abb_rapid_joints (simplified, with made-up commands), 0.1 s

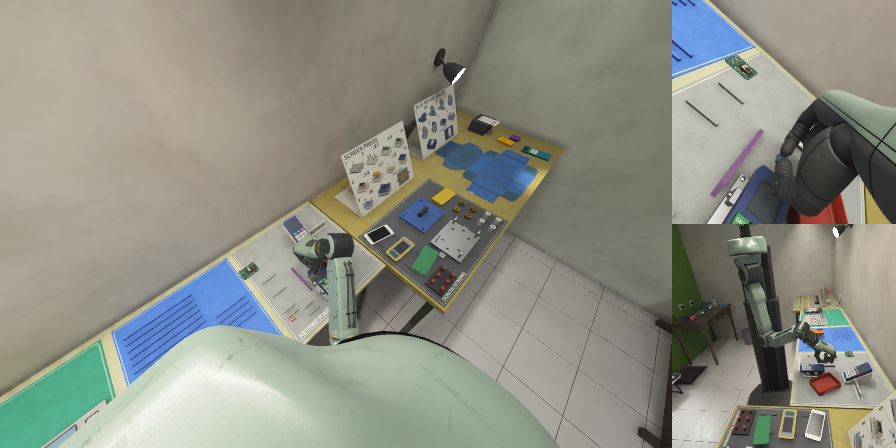R joints -44 3 118 26 -93 -38, 327 384 59, 0 1 -100, -1 100 1, 0, tips 22 43 129, 25 68 131, 8 55 76, -14 51 67. Torso joints 614. Base. Head 40 52. Camera 88 49 805, 47 40 -78, 64 -76 0
MoveAbsJ [-44.1,3.2,118.2,26.3,-93.1,-38.2], v10, fine, tool0;
g_MoveTo 0.0;
Set_thumb [22.4,43.2,128.5];
Set_index [24.7,67.6,131.0];
Set_middle [7.9,54.5,76.0];
Set_ring [-13.5,51.3,67.2];
Set_torso [613.7];
Set_base [0.0,0.0,0.0];
Set_head [40.1,51.6];

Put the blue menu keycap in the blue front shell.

MoveAbsJ [-40.0,-1.8,124.5,24.0,-93.4,-34.6], v300, fine, tool0;
Set_thumb [23.3,48.4,126.2];
Set_index [25.6,62.7,128.4];
Set_middle [8.0,53.7,76.5];
Set_ring [-13.5,51.4,67.1];
Set_base [0.2,0.0,0.0];
